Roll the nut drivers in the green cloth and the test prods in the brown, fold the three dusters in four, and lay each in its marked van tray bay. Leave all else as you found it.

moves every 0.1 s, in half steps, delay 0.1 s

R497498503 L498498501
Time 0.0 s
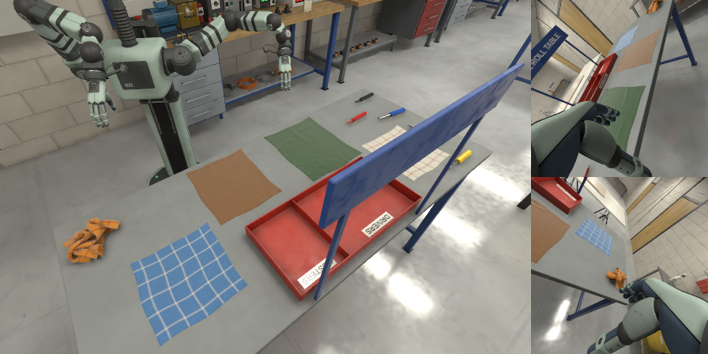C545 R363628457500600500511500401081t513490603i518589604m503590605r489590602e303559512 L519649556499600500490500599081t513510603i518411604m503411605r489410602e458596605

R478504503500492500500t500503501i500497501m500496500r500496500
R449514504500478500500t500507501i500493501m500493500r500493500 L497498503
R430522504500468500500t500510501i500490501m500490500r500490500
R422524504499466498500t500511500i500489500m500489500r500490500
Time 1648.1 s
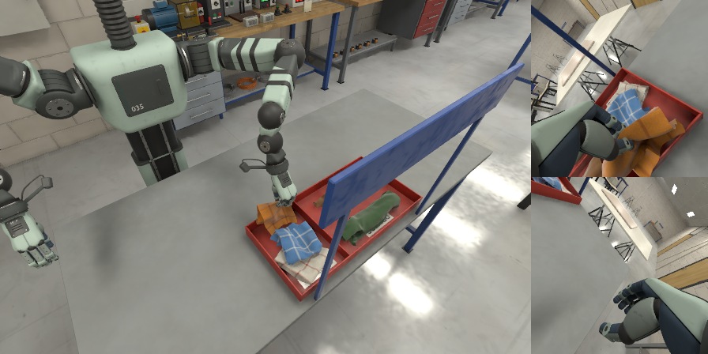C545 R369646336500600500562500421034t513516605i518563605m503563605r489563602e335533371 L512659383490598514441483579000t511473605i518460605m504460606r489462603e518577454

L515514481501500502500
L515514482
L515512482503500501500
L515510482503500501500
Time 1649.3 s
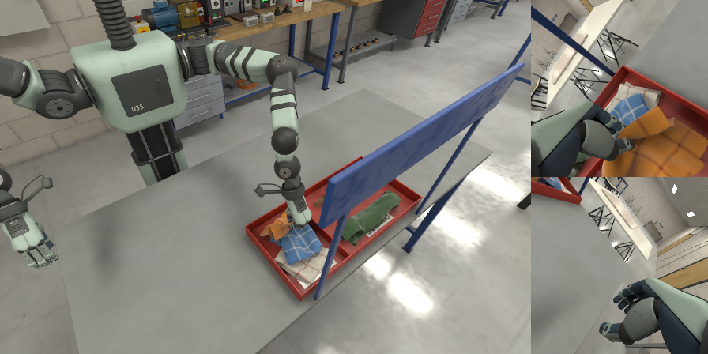C545 R369646336500600500562500421034t513516605i518563605m503563605r489563602e335533371 L522668369486597519442477578000t510473605i518461605m504460606r489462603e512582440

L513512483503500501500
L513512481
L515510481
L517510480
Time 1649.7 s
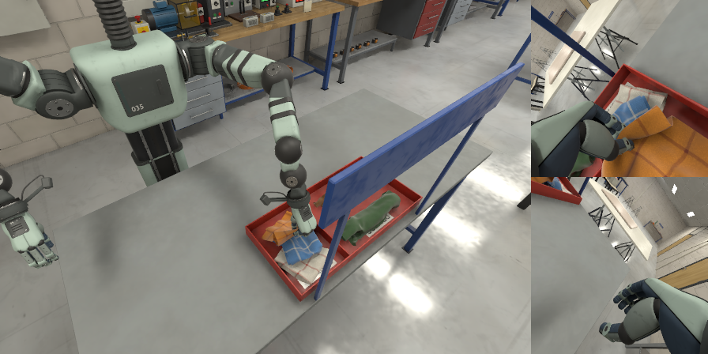C545 R369646336500600500562500421034t513516605i518563605m503563605r489563602e335533371 L525671365485597521442474578000t510473605i518461605m504460606r489462603e508585434

L515512482
L510506491
hold
hold
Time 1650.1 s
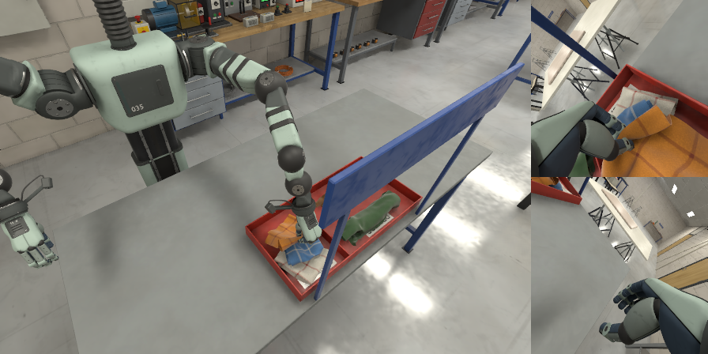C545 R369646336500600500562500421034t513516605i518563605m503563605r489563602e335533371 L528673361485597521442475578000t510473605i518461605m504460606r489462603e504588429

hold
hold
L502506499499498503500
L505510496
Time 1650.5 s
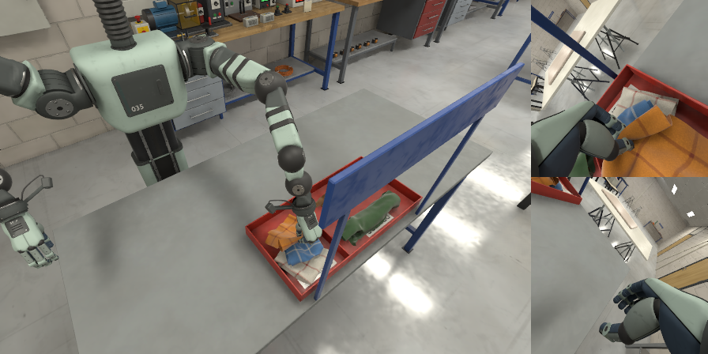C545 R369646336500600500562500421034t513516605i518563605m503563605r489563602e335533371 L528673361485597521442475577000t510473605i518461605m504460606r489462603e504589429

L503508497
hold
hold
hold
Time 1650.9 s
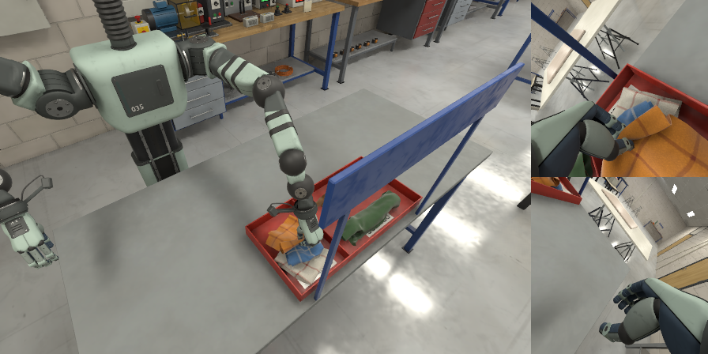C545 R369646336500600500562500421034t513516605i518563605m503563605r489563602e335533371 L529674360484597520442474577000t510473605i518461605m504460606r489462603e503590428

hold
Lt505469487
Lt504479492i499507496m500501497r500493501
Lt502500499i500488501m500489500r499482501
Lt502515500i500474502m500478500r499476500
Lt502518500i499477500m500476500r500481499
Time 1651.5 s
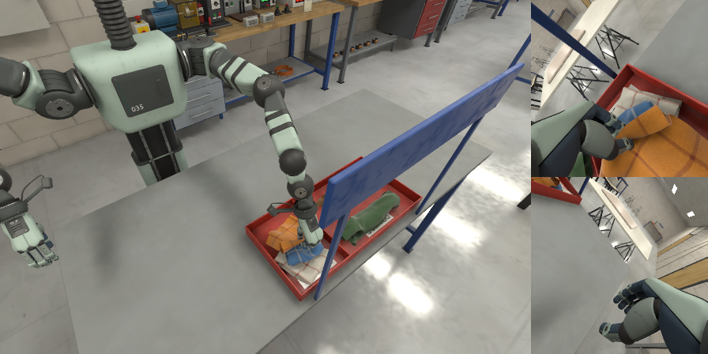C545 R369646336500600500562500421034t513516605i518563605m503563605r489563602e335533371 L529674360484597520442474577004t511471604i519455605m503454606r488451604e503590428

Li499483499m500484499r502490499
Lt500506500i499493499m500492499r501493499
hold
hold
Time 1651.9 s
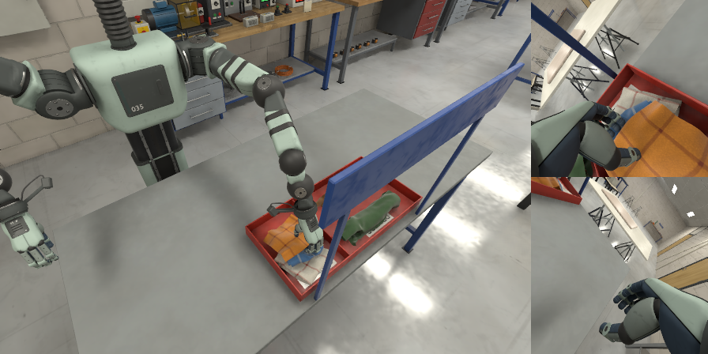C545 R369646336500600500562500421034t513516605i518563605m503563605r489563602e335533371 L529674360484597520442474577041t513488604i518434605m503435605r489436603e503590428

Lr500499500
hold
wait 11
L501484502
L503470501
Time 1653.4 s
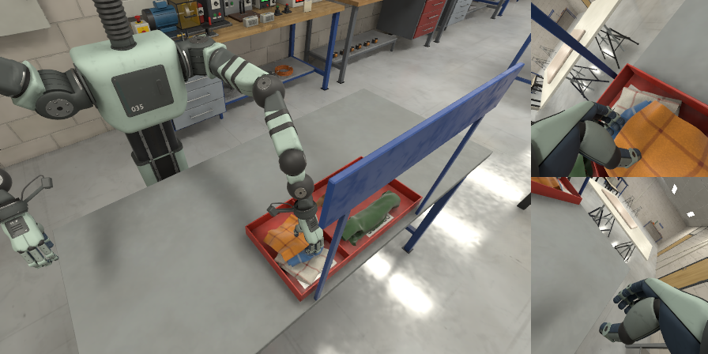C545 R369646336500600500562500421034t513516605i518563605m503563605r489563602e335533371 L529673360484597520442474577042t513488605i517433605m503433605r489433602e503590428

L502464499
L503466501497500499500
L498468507497500497500
L495470512494500496500e523488524
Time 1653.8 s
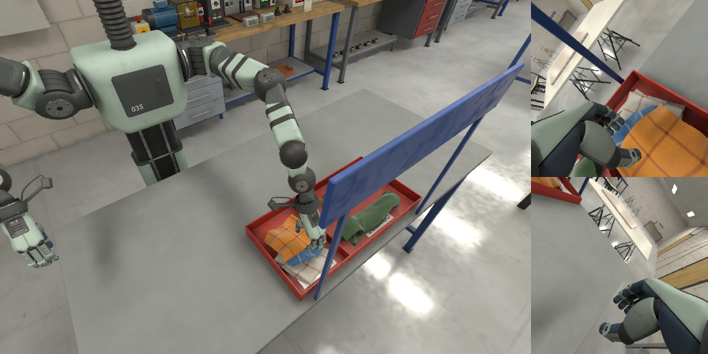C545 R369646336500600500562500421034t513516605i518563605m503563605r489563602e335533371 L529666360486597519441476577042t513488605i517433605m503433605r489433602e505585430

L492470513492500496500e523490531
L492472515494500496500e519486525
L494472513494500496500e514478523
L492474515494500496500e515482527
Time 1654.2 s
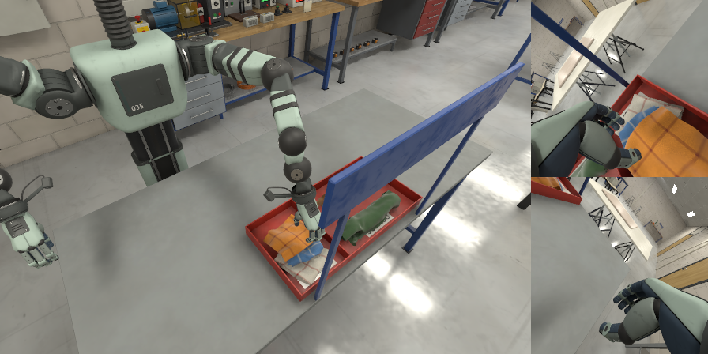C545 R369646336500600500562500421034t513516605i518563605m503563605r489563602e335533370 L528660362489598514441482579042t513488605i517433605m503433605r489433602e510581437

L490478520492500496500
L488484527492500496500
L488486529494500496500
L489486531494500496500
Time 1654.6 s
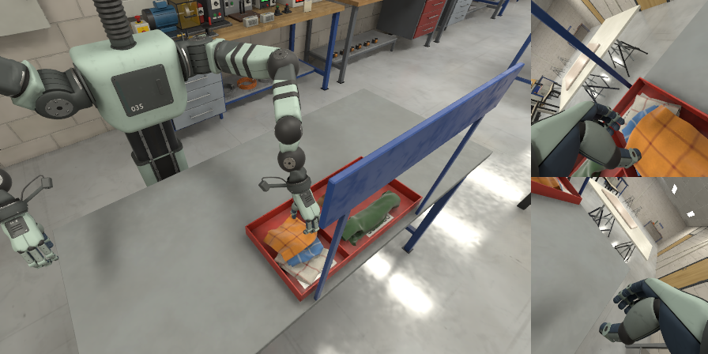C545 R369646336500600500562500421034t513516605i518563605m503563605r489563602e335533370 L526657366492599510440488579042t513488605i517433605m503433605r489433602e513579443

L486488530494500496500
L486488530492500496500
L486488530494500496500
L488488529494500496500
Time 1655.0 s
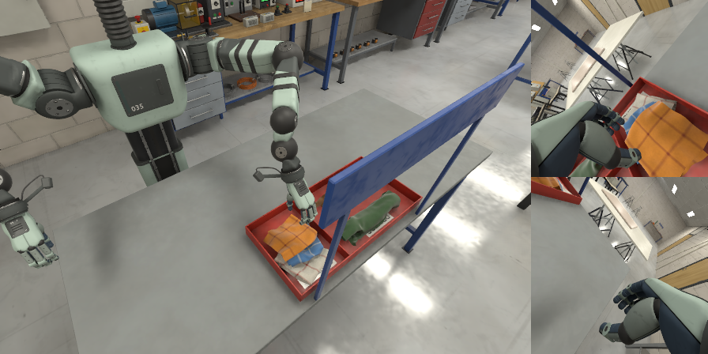C545 R369646336500600500562500421034t513516605i518563605m503563605r489563602e335533370 L523654372496600505440494580042t513488605i517433605m503433605r489433602e517576452

L494492519
hold
hold
hold
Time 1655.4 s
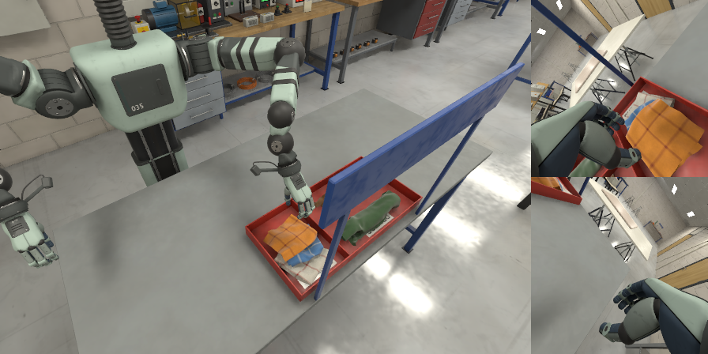C545 R369646336500600500562500421034t513516605i518563605m503563605r489563602e335533370 L522653374498600503440496580042t513488605i517433605m503433605r489433602e518576454

hold
L499498503
L492498515t500503500i500497500m500496500r500496500
L478502537497500499500t500507500i500493500m500493500r500493500
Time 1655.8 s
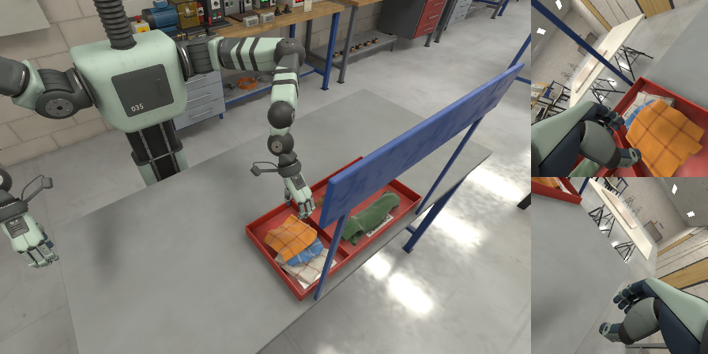C545 R369646336500600500562500421034t513516605i518563605m503563605r489563602e335533370 L522653374497600503440496580042t513488605i517433605m503433605r489433602e518576454

L471504554t500510500i500490500m500490500r500490500
L469504559497500499500t500511500i500489500m500489500r500489500
L469504559497500499500t500512500i500489500m500489500r500489500e510508539
L468504557t500512499i500492500m500489500r500489500e509510539
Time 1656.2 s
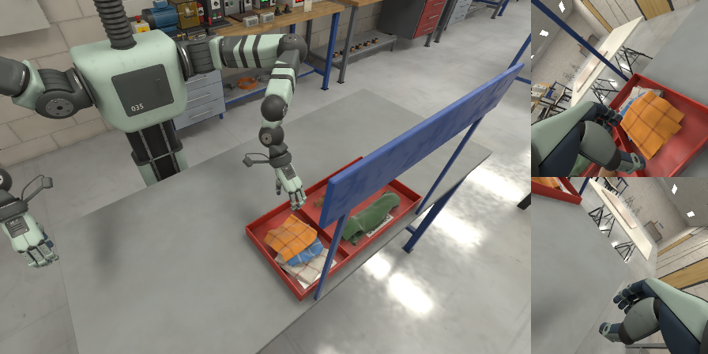C545 R369646336500600500562500421034t513516605i518563605m503563605r489563602e335533370 L515655387499600501440498580069t512501605i517420606m503420605r489420602e520576464

L467504555499500498500t500510498i500494499m500490500
L467504555i500494499r500494500
L467508559497500499500
L464514564
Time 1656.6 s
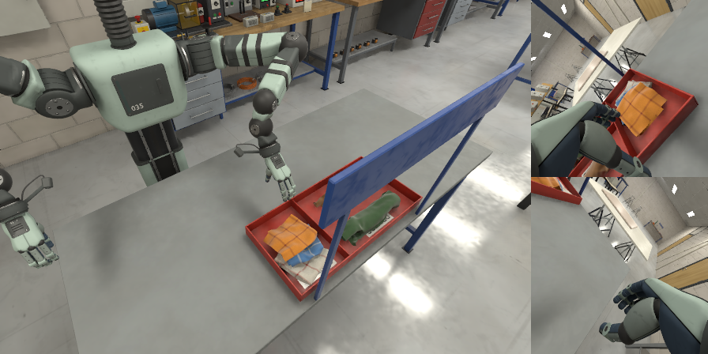C545 R369646336500600500562500421034t513516605i518563605m503563605r489563602e335533370 L508656398500600500440500580081t512511603i518411604m503410605r489410602e522577472

L461518569
L463518567
L461520569
L463518567e502518531
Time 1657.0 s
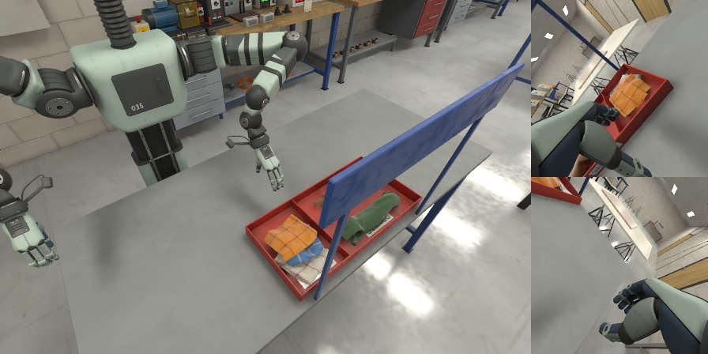C545 R369646336500600500562500421034t513516605i518563605m503563605r489563602e335533370 L500660411500600499440501580081t512511603i518411604m503410605r489410602e522579478

L470512552e502518525
L485506526
hold
hold
